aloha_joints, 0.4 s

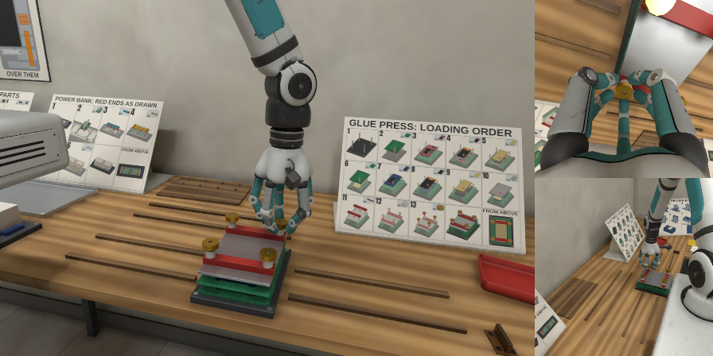R joints 56 35 113 1 32 -109, 328 -399 95, 0 0 -100, 61 79 1, 34, tips 0 -25 146, 23 -8 147, 14 20 147, -15 20 146, -23 -8 146. Torso joints 737. Base. Camera -199 -474 361, 93 19 -32, 21 -98 4
[0.983, 0.610, 1.979, 0.011, 0.551, -1.902, 0.21, 0.000, -0.025, 0.146, 0.023, -0.008, 0.147, 0.014, 0.020, 0.147, -0.015, 0.020, 0.146, -0.023, -0.008, 0.146, 0.737, 0.000, 0.000, 0.000]

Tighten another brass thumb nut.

[0.978, 0.610, 1.978, -0.007, 0.553, -2.739, 0.17, 0.000, -0.021, 0.147, 0.018, -0.006, 0.147, 0.011, 0.016, 0.147, -0.013, 0.017, 0.147, -0.019, -0.006, 0.147, 0.737, 0.000, 0.000, 0.000]
